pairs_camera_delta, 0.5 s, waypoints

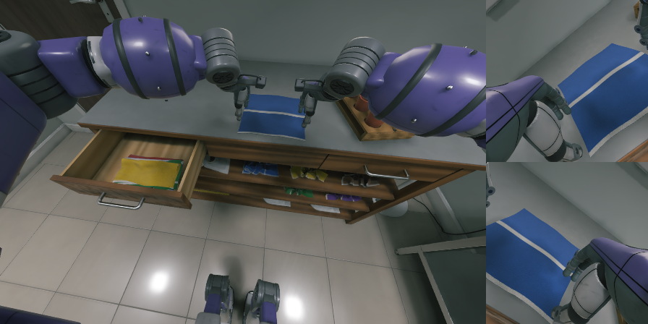R 189 -142 503, 0 55 84, 12 -83 55, 50, tips 15 15 124, 21 79 125, 4 80 125, -13 80 121. L -4 -168 519, 0 55 84, -23 81 -53, 49, tips 15 -15 124, 21 -79 125, 4 -79 125, -13 -80 122. Base. Head 8 56. Camera 1225, 0 -56 -83

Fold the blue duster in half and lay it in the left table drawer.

R: position x=+0 y=+0 z=+0 grip=+1 thumb thumb_x=+0 thumb_y=+0 thumb_z=+0 index index_x=+0 index_y=+0 index_z=+0 middle middle_x=+0 middle_y=-1 middle_z=+0 ring ring_x=+0 ring_y=-1 ring_z=+0 | L: position x=+0 y=+0 z=+0 thumb thumb_x=+0 thumb_y=+0 thumb_z=+0 index index_x=-1 index_y=+0 index_z=+0 middle middle_x=+0 middle_y=+0 middle_z=+0 ring ring_x=+0 ring_y=+1 ring_z=+0 | base forward=+1 left=-23 turn_left=+0.0 | head pan=-0.1 tilt=-0.1
